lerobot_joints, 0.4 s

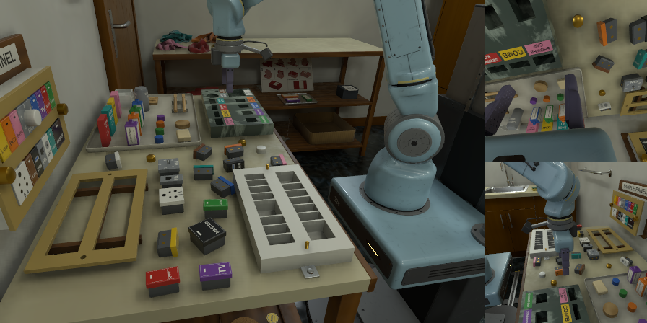R joints 31 15 4 105 -20 70 -47, 451 -211 151, 0 0 -100, 0 100 0, 72. Torso joints 381. Camera 576 600 388, -17 -86 -48, -98 19 2
{"j1.pos": 31.4, "j2.pos": 15.4, "j3.pos": 3.7, "j4.pos": 104.9, "j5.pos": -20.5, "j6.pos": 70.2, "j7.pos": -46.6, "grip.pos": 100, "t1.pos": 381.0}

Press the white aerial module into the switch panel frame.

{"j1.pos": 30.9, "j2.pos": 15.2, "j3.pos": 3.2, "j4.pos": 104.4, "j5.pos": -20.6, "j6.pos": 71.1, "j7.pos": -47.0, "grip.pos": 100, "t1.pos": 338.6}
